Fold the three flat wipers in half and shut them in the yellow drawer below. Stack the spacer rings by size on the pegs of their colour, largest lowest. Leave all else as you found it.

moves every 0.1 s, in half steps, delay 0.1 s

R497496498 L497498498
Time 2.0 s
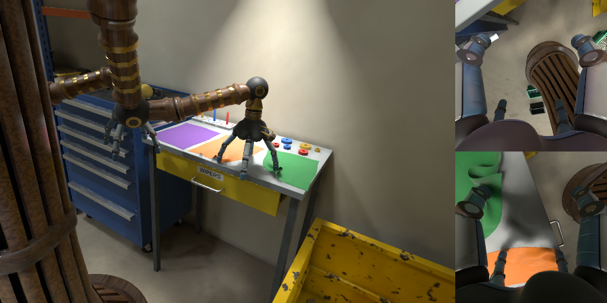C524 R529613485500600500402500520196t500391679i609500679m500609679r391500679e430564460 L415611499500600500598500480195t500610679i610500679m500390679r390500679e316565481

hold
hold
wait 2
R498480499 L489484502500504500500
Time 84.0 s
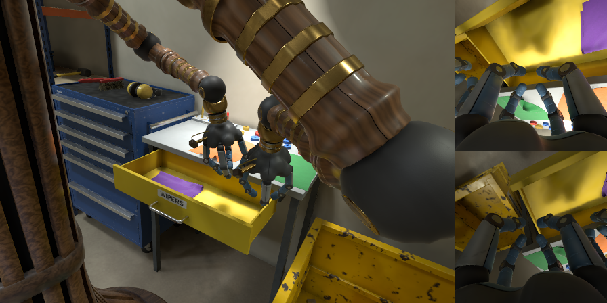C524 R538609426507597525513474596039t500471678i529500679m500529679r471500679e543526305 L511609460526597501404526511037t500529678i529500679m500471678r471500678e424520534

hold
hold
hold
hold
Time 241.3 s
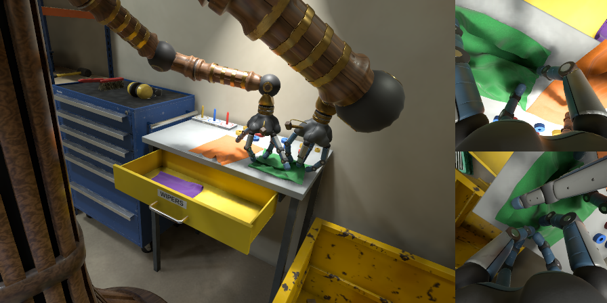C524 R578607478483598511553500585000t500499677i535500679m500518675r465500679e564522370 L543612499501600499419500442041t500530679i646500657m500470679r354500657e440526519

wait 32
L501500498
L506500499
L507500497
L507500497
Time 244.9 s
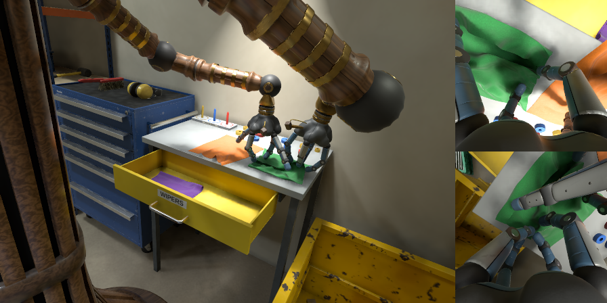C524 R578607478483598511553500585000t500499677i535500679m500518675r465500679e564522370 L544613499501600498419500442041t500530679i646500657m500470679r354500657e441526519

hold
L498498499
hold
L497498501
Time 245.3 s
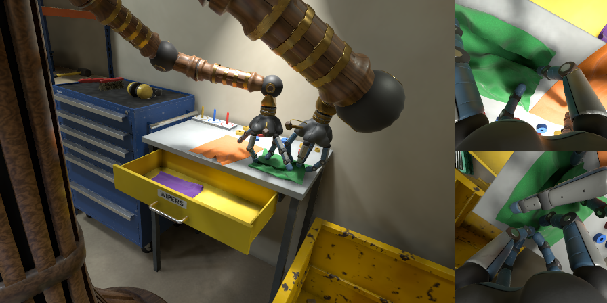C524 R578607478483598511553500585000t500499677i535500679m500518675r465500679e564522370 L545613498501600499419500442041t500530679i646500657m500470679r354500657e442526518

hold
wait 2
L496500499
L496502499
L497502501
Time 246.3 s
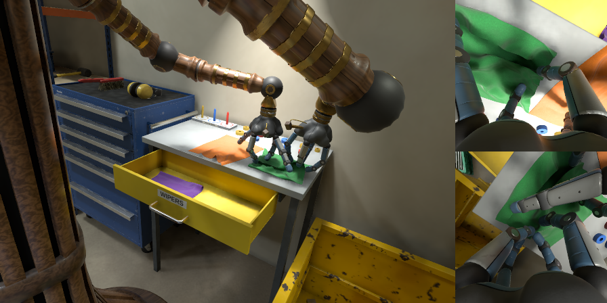C524 R578607478483598511553500585000t500499677i535500679m500518675r465500679e564522370 L545614499501600499419500442041t500530679i646500657m500470679r354500657e443526517

L496502499
L497502501
hold
Lt500501500
hold
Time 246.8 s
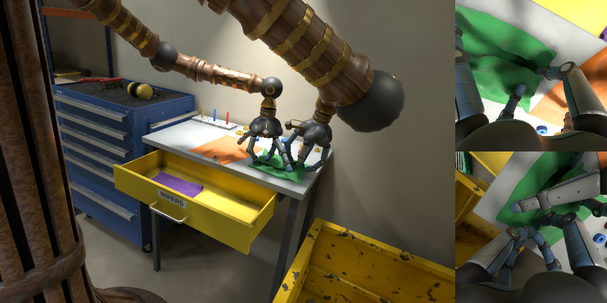C524 R578607478483598511553500585000t500499677i535500679m501518675r465500679e564522370 L545614499501600498419499442040t500530678i646500657m500470678r354500657e443526517

Lt500501501
Lm500500501
Lt500496501m500504501
Lt500495500
Lt500494500m500506500
Lt500494499m500507499
Lt500495500m500502499
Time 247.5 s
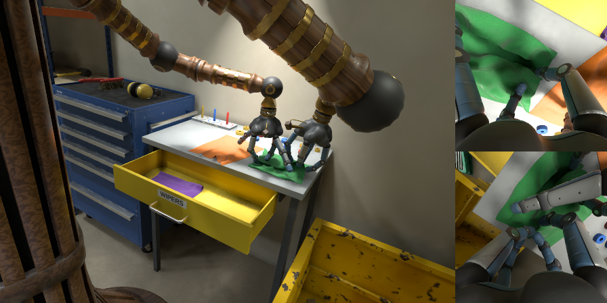C524 R578607478483598511553500585000t500499677i535500679m501518675r465500679e564522370 L545614499501600499419500442034t500525679i646500657m500472680r354500657e443526517

Lt500495500
Lt500495500
Lt500495500
Lt500498499m500502499
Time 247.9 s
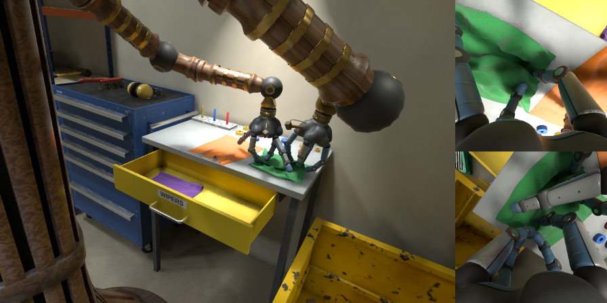C524 R578607478483598511553500585000t500499677i535500679m501518675r465500679e564522370 L545614499501600499419500442026t500519679i646500657m500474679r354500657e442526517

Lt500490494i496500503m500516492r503500503
Lt500481488i493500506m500529484r506500505
Lt500478486i492500506m500532480r508500506
L497500498t500486490i492500506m500520486r508500506
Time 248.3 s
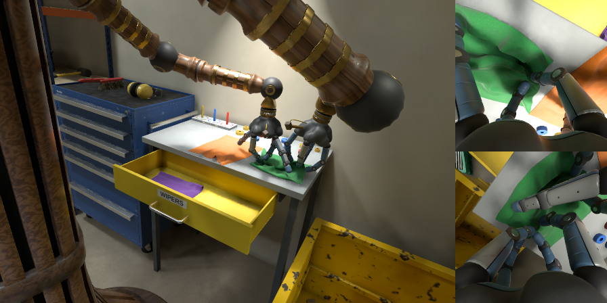C524 R578607478483598511553500585000t500499677i535500679m501518675r465500679e564522370 L545615499500600498419499442001t500508673i643500660m500488672r356500659e443527517

L496502499t500486491i492500506m500520487r508500506
L496502499i492500505r508500505
L497502498i492500505r508500505
L498504499t500485490i492500505m500521486r508500505
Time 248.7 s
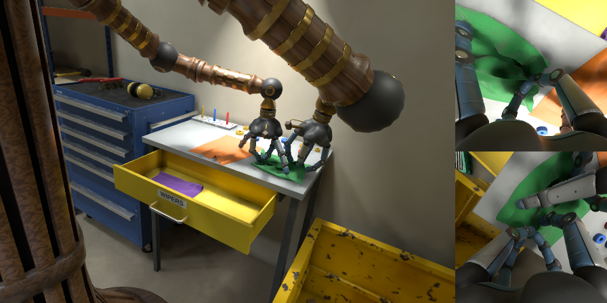C524 R578607478483598511553500585000t500499677i535500679m501518675r465500679e564522370 L545615499501600499419500442000t500508674i633500668m500489672r367500667e442527517

L498504499i492500505r507500504
L497504498i492500505r507500504
Li491500504r507500504
L497502498i493500503m500521485r506500503
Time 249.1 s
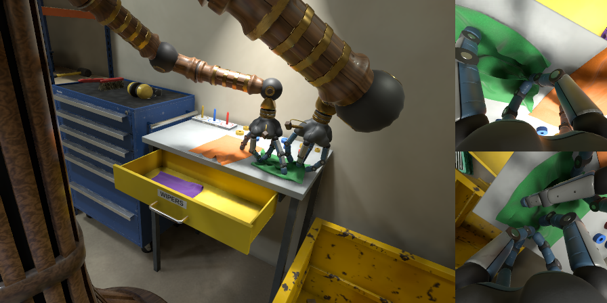C524 R578607478483598511553500585000t500499677i535500679m501518675r465500679e564522370 L545615499501600499419500442000t500508674i623500674m500489672r376500672e443527517

Li495500502r506500503
Lr505500503
hold
hold
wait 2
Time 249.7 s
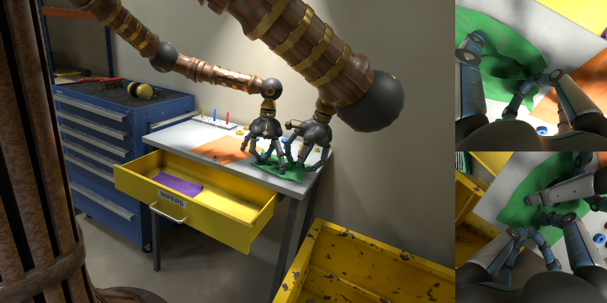C524 R578607478483598511553500585000t500499677i535500679m501518675r465500679e564522370 L545615499501600499419500442000t500508674i616500676m500489672r381500675e443527517

hold
hold
hold
hold
L497502498
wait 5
R498496499 L497496498498500499500
R498494499 L496488499497500498500
R498492499 L493480500
R498490499 L492474502495500497500
R498490499 L493470503495500497500
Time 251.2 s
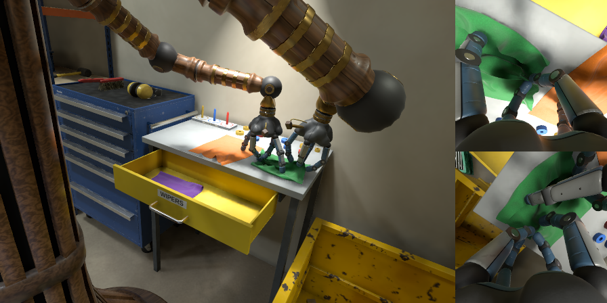C524 R578606478483598511553500585000t500499677i535500679m501518675r465500679e564522370 L545614499501600498419500442000t500508674i616500677m500489672r384500677e441527518

R498490499 L493470503495500497500
R499490497 L493470503495500497500
R499490497 L493472500
R498492499 L494478501497500498500
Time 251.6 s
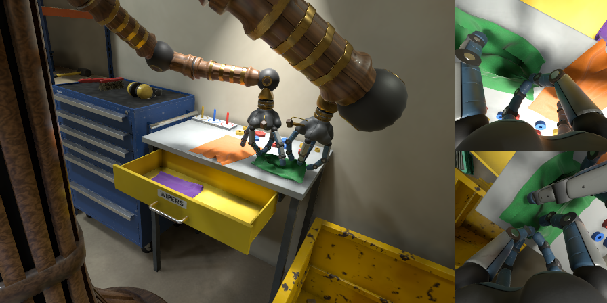C524 R578604478483598511553500585000t500499677i535500679m501518675r465500679e565521369 L544607499504600494419500442000t500508674i616500677m500489672r384500677e438527521

R498492499 L494484501
L496490499
hold
hold
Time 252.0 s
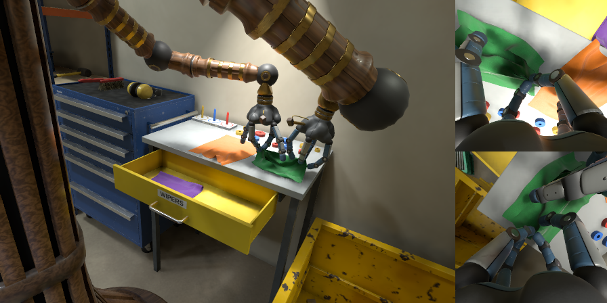C524 R579603478483598511553500585000t500499677i535500679m501518675r465500679e565521369 L543604499505600493419500442000t500508674i616500677m500489672r384500677e436526522

R497498501 L497500501
hold
R497498501
R497498501
hold
R497498501
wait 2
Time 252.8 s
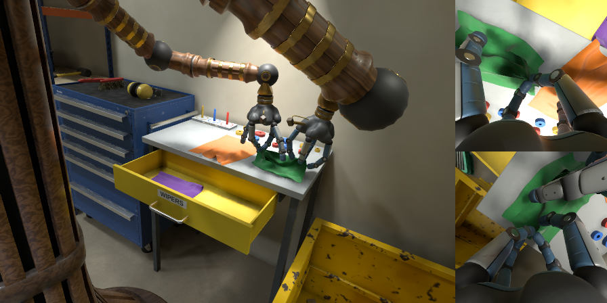C524 R579603478483598511553500585000t500499677i535500679m501518675r465500679e565521369 L543604499505600493419500442000t500508674i616500677m500489672r384500677e437526522

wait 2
R496490499 L494490501499500497500
R496482499 L494482501e499492509
R497474498 L493474503497500498500e500488512
R497468498 L492466504497500498500
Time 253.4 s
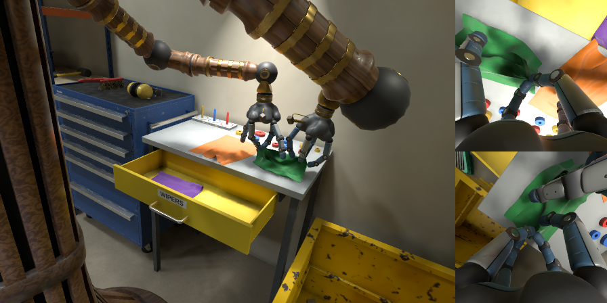C524 R578601478483598511553500585000t500499677i535500679m501518675r465500679e565520369 L543601499506599492419501442000t500508674i616500677m500489672r384500677e436526523

R496464499 L491464503497500498500
R496464499e510480507 L492464502497500498500
R497464498 L491464503497500498500
R497464498 L491464503497500498500
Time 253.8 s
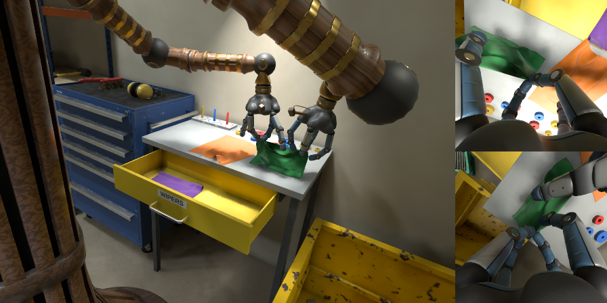C524 R578593478483598511553499585000t500499677i535500679m501518675r465500679e567518368 L542594500508599490419501442000t500508674i616500677m500489672r384500677e433525526

R493466496 L490466501497500498500
R493466493 L488466500497500498500
R492466490 L485466497497500498500
R492468490 L484468495497500498500
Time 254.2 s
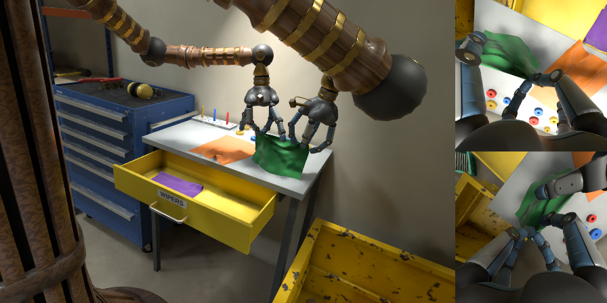C524 R577586477483598512553499585000t500499677i535500679m501518675r465500679e568515366 L540586500510599487419501442000t500508674i616500677m500489672r384500677e431524528

R490468489 L486468493497500498500e495490511
R490468489e508484498 L486468493
R492474490 L486474496497500501500
R496482492 L489482498497500501500
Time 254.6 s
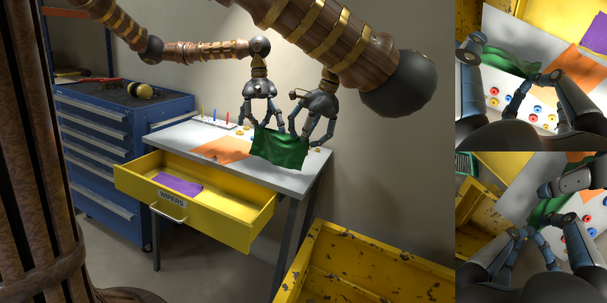C524 R576580475483598512553499585000t500499677i535500679m501518675r465500679e570513363 L538580498512598486419501441000t500508674i616500677m500489672r384500677e428522530

R498490496 L493490500
L494496501
R499498497
hold
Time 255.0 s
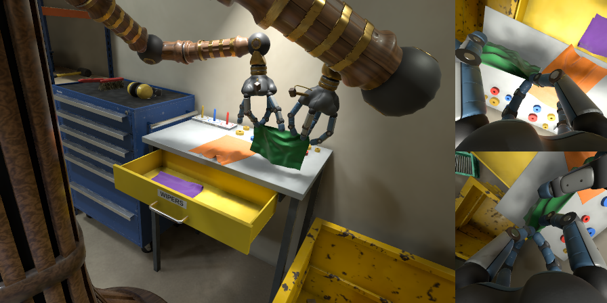C524 R575578474483598511553500585000t500499677i535500679m501518675r465500679e570512363 L537578498512598485419500441000t500507674i616500677m500489672r384500677e428522530

hold
Li496500501r501500500
Li485500506r515500506
Li485500505
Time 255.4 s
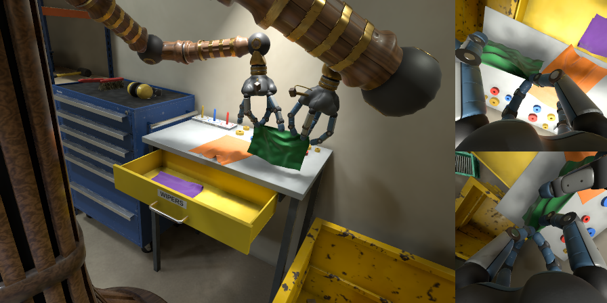C524 R575578474482598511553500585000t500499677i535500679m501518675r465500679e570512362 L537578498511598485419500442000t500507674i613500678m500489672r385500677e428522530

Li485500505r515500505
Li485500504r515500504
Li484500503r516500504
Li484500503r516500503
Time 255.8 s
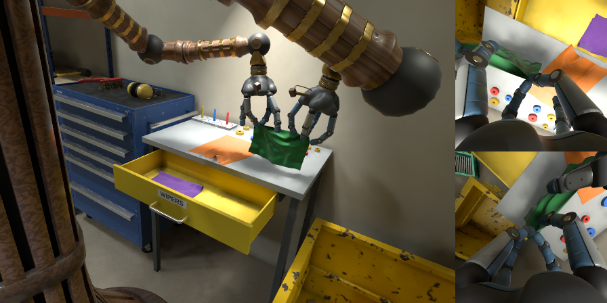C524 R575578474482598511553500585000t500499677i535500679m501518675r465500679e570512363 L537578498511598485419500442000t500507674i593500684m500489672r405500684e428522530

Li484500502r516500502
Li484500501r516500502
Li484500501r516500501
Lt500485489i484500500r514500500
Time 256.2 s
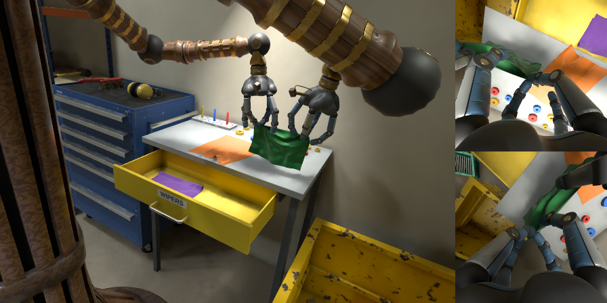C524 R575578474482598511553500585000t500499677i535500679m501518675r465500679e570512363 L537578498511598485419500442000t500508675i576500686m500489672r422500687e428522530

Li487500499
Lr507500499
Li494500498r506500499
Li495500498r505500499
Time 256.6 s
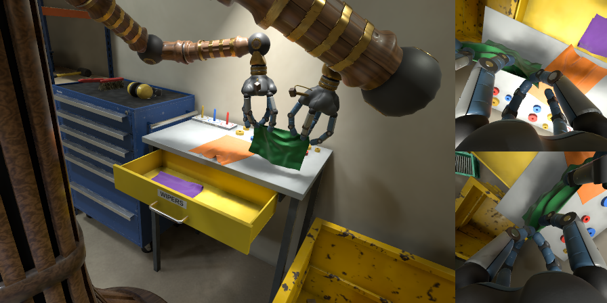C524 R575578474482598511553500585000t500499677i535500679m501518675r465500679e570512363 L537578498511598485419500441000t500509675i559500686m501490672r437500687e428522530

Li495500498r505500498
Li495500498r504500498
Li495500498r504500498
Li495500498r505500498
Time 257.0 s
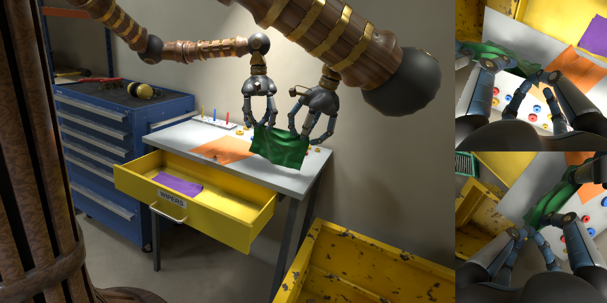C524 R575578474482598511553500585000t500499677i535500679m501518675r465500679e570512363 L537578498511598485419500441000t500508676i552500683m501490672r444500685e428522530

Li495500498r505500498
Li496500498r505500498
Li496500498r505500498
Lr504500498
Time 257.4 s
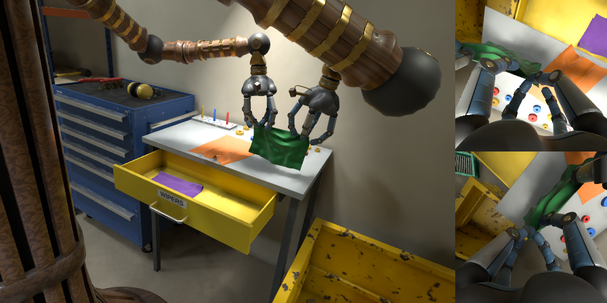C524 R575578474482598511553500585000t500499677i535500679m501518675r465500679e570512363 L537578498511598485419500441000t500507675i547500680m501489673r450500682e428522530

Lr504500498
Lr503500498
hold
hold
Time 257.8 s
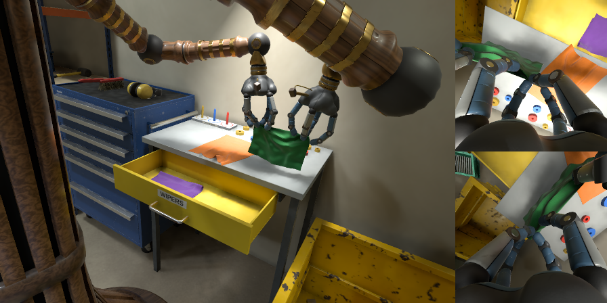C524 R575578474482598511553500585000t500499677i535500679m501518675r465500679e570512363 L537578498511598485419500441000t500507674i545500679m501489673r454500680e428522530

hold
hold
hold
hold
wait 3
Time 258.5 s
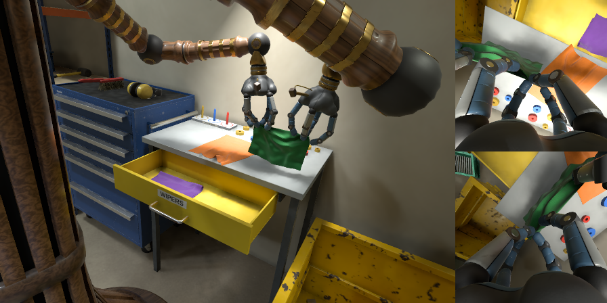C524 R575578474482598511553500585000t500499677i535500679m501518675r465500679e570512363 L537578498511598485419500441000t500507674i545500679m501489673r455500679e428522530

hold
hold
hold
hold
